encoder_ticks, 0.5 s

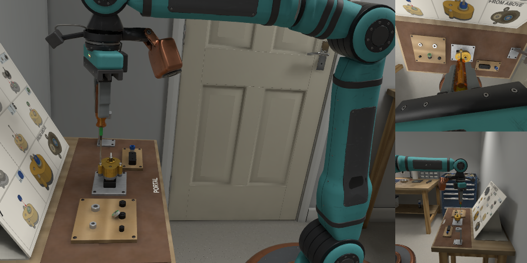R joints -1 3 88 0 88 167, 690 16 176, 0 0 -100, 26 -97 0, 19. Camera 691 760 433, -24 -90 -36, -97 22 11
2031,2082,3053,2047,3053,3942,19

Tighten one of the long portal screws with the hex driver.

2032,2083,3046,2047,3061,3685,0
